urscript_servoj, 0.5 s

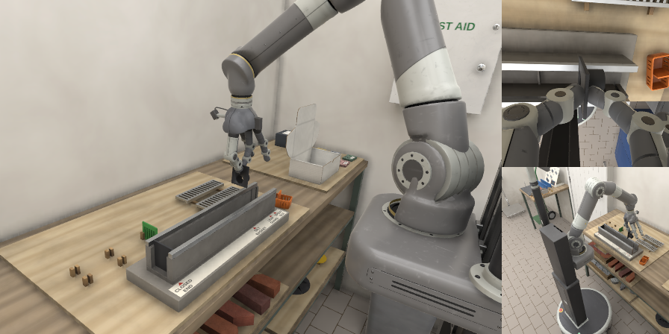R joints 33 21 28 110 -35 61 81, 546 -106 214, 0 -9 -100, -5 -99 9, 0, tips 0 -12 175, 30 100 175, 0 9 177, -30 99 175. Torso joints 827. Base. Camera 76 672 542, 46 -82 -35, -86 -51 7
servoj([0.5763, 0.3649, 0.4854, 1.9218, -0.6140, 1.0650, 1.4148])
rq_move(255)
set_thumb([0.000, -0.012, 0.175])
set_index([0.030, 0.100, 0.175])
set_middle([0.000, 0.009, 0.177])
set_ring([-0.030, 0.099, 0.175])
set_torso([0.827])
set_base([0.000, 0.000, 0.0000])

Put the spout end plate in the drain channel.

servoj([0.7074, 0.3426, 0.4238, 1.9749, -0.5724, 0.9950, 1.2485])
set_thumb([0.000, 0.001, 0.169])
set_index([0.030, 0.099, 0.175])
set_middle([0.000, -0.012, 0.168])
set_base([0.000, 0.000, 0.0005])
